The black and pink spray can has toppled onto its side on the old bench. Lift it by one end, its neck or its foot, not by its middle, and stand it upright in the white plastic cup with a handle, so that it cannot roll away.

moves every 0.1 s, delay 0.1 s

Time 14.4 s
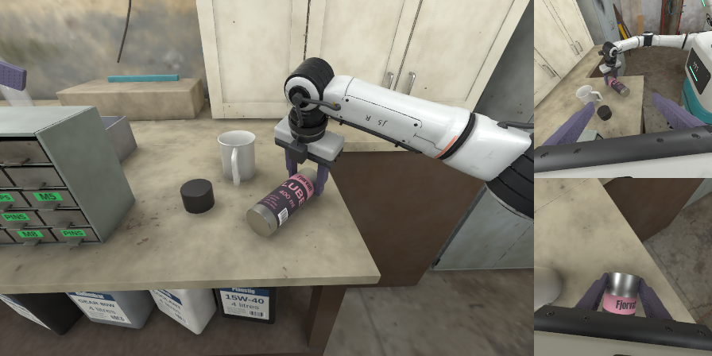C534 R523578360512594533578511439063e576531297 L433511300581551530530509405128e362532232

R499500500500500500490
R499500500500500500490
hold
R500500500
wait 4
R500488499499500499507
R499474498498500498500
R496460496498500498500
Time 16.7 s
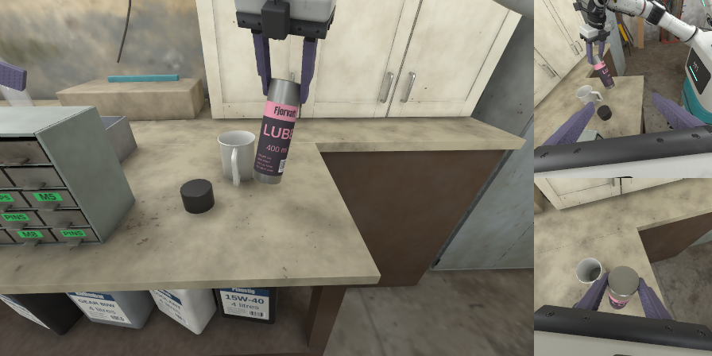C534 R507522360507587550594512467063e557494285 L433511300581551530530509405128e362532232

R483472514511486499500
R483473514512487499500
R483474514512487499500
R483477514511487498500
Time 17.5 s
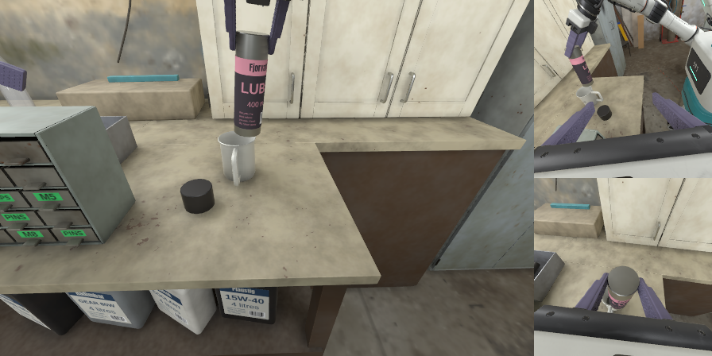C534 R490504374486564575599510511063e555492283 L433511300581551530530509405128e362532232

R474498520512489497500
R478498516511491497500
R484499512509494498500
R492499507505497499500
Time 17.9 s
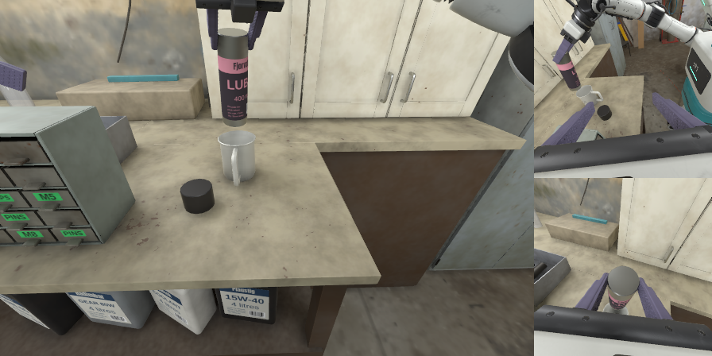C534 R480503382477552582596501526063e552496286 L433511300581551530530509405128e362532232

hold
hold
R500499499
R500499499500500500490
R500501499496500499500
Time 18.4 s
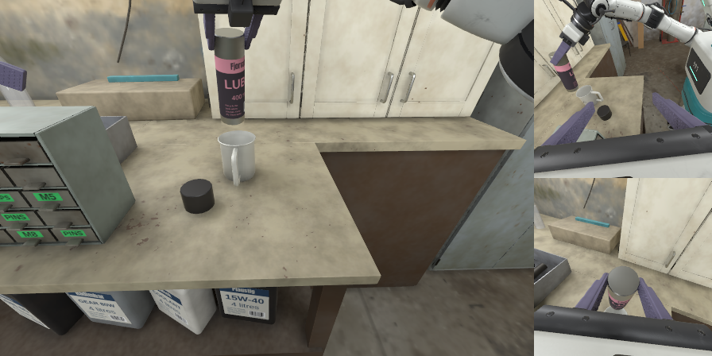C534 R478503384476550583596500528063e552497286 L433511300581551530530509405128e362532232

R500502499491500498500
R500503499489500497500
R500504498490500497500
R500510498493500498500
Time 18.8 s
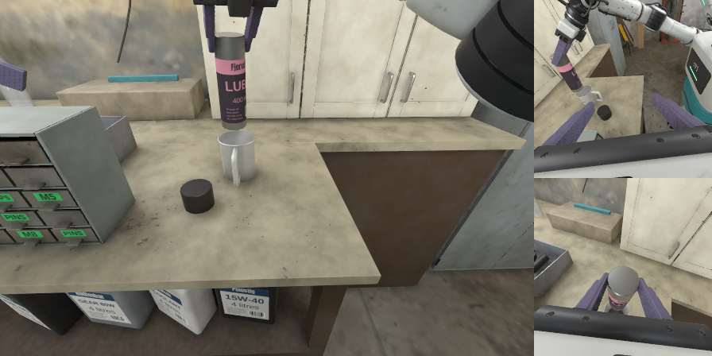C534 R479505383477562575596501529062e543497285 L433511300581551530530509405128e362532232

R500528499494500498500
R501544500495500498500
R501548500497500499500
R501544499
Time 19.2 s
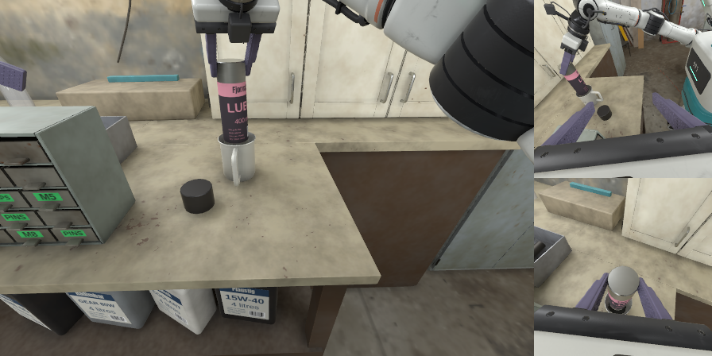C534 R479519383479569570596500528062e541501286 L433511300581551530530509405128e362532232

R500537498499500500500
R500530499
R500522500
R500515499
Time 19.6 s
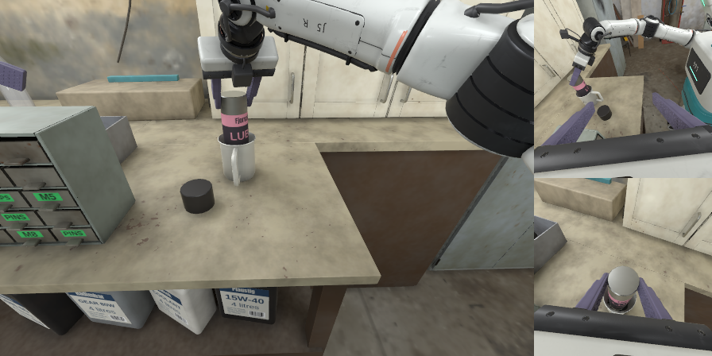C534 R479535383479570569596500528062e550507291 L433511300581551530530509405128e362532232

R500507499
hold
hold
R500501500
R500501500499500500523
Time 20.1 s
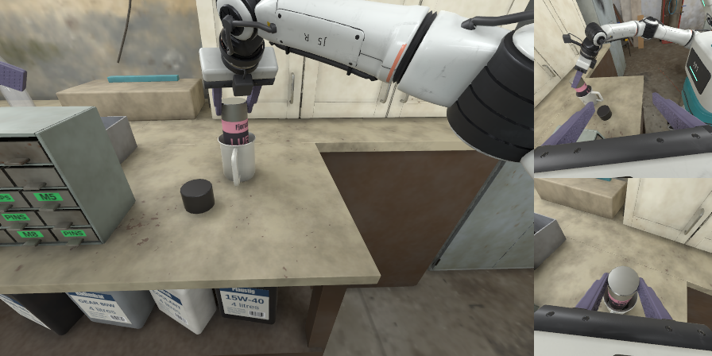C534 R478538383479569569596500528062e551508292 L433511300581551530530509405128e362532232

R500500500
hold
hold
hold
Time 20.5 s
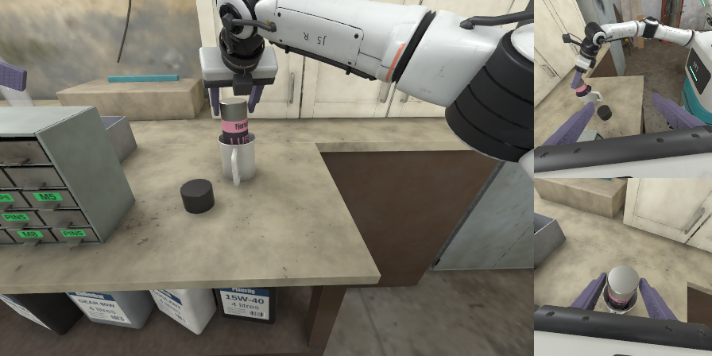C534 R478538383479570568596501528083e551508292 L433511300581551530530509405128e362532232

hold
R501498499500500500540
R502489494500500500540
R504478488500500500521
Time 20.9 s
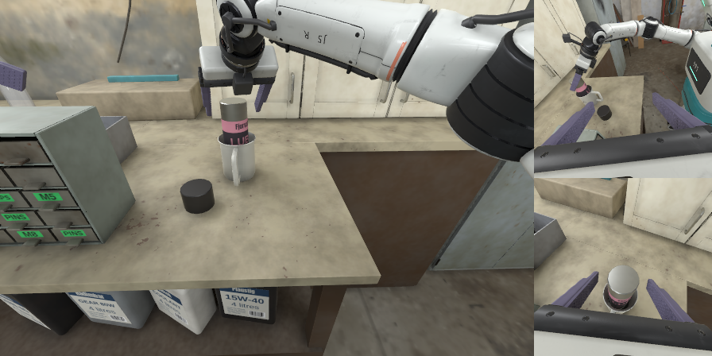C534 R479537382479570568596501528117e551508292 L433511300581551530530509405128e362532232

R506468481
R507461476
R508458475
R507459476
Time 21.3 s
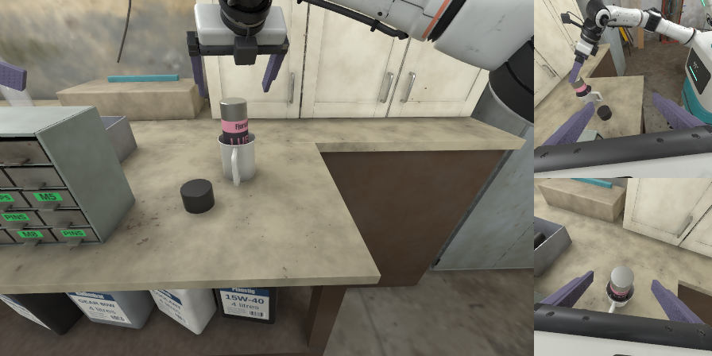C534 R481522373479570569596501529128e554501289 L433511300581551530530509405128e362532232

R506465480
R505474485
R503486492
hold
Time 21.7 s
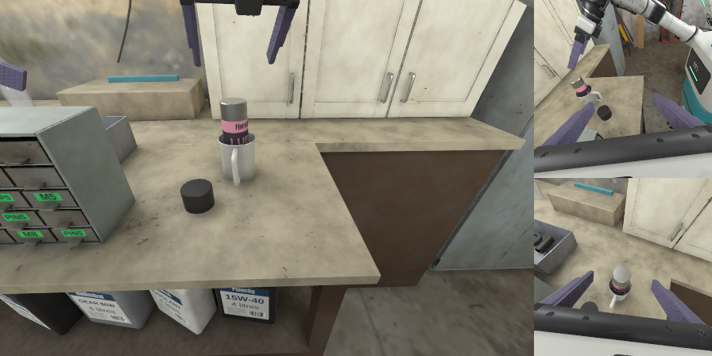C534 R484508365479570569596501529128e556493284 L433511300581551530530509405128e362532232

hold
hold
hold
R500500500
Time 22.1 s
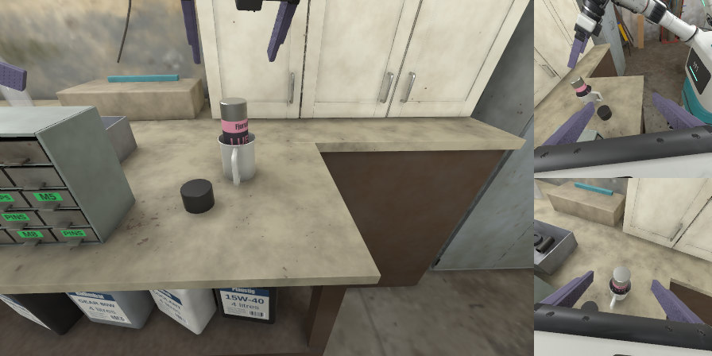C534 R484508365479570568596501529128e556493284 L433511300581551530530509405128e362532232

hold
hold
hold
hold
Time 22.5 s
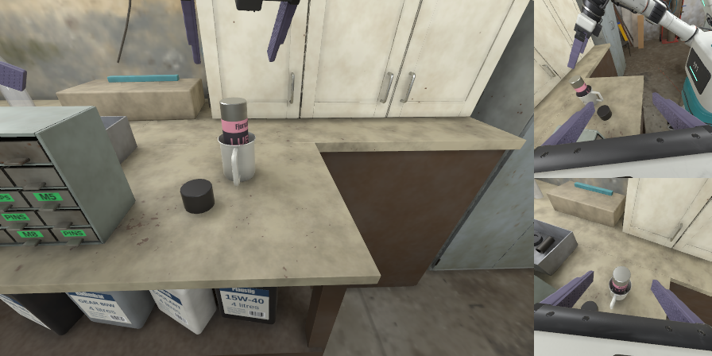C534 R484508365479570568596501529128e556493284 L433511300581551530530509405128e362532232

done
